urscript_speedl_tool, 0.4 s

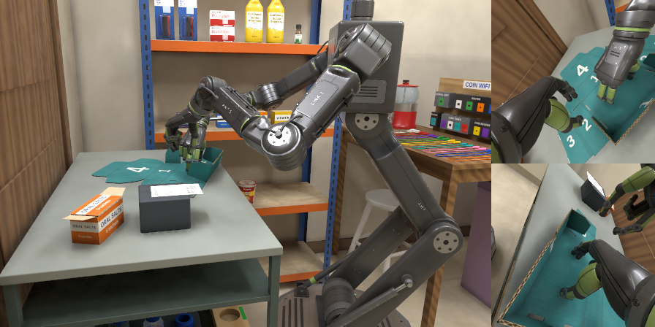R -162 356 1269, -9 100 1, -14 -1 -99, 77, tips 14 3 124, 24 96 125, 6 92 125, -10 40 65, -22 40 59. L -185 263 1149, -5 99 9, 90 9 -43, 39, tips 15 -20 124, 24 -74 125, 6 -74 125, -10 -40 64, -21 -39 58. Base. Camera 372, 0 26 97, 100 -2 0

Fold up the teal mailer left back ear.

speedl(in_tool([0.000, 0.000, 0.000, 0.00, 0.00, 0.00]), a=5) # right
rq_move(53) # right
set_thumb([0.000, 0.000, 0.000]) # right
set_index([0.000, 0.000, 0.000]) # right
set_middle([0.000, 0.000, 0.000]) # right
set_ring([0.000, 0.000, 0.000]) # right
set_little([0.000, 0.000, 0.000]) # right
speedl(in_tool([-0.126, -0.102, 0.044, 0.07, -0.05, 0.64]), a=5) # left
rq_move(146) # left
set_thumb([-0.001, 0.002, 0.003]) # left
set_index([0.000, 0.000, 0.000]) # left
set_middle([0.000, 0.000, 0.000]) # left
set_ring([0.000, 0.000, 0.000]) # left
set_little([-0.001, 0.001, 0.002]) # left
set_base([0.000, 0.000, 0.000])
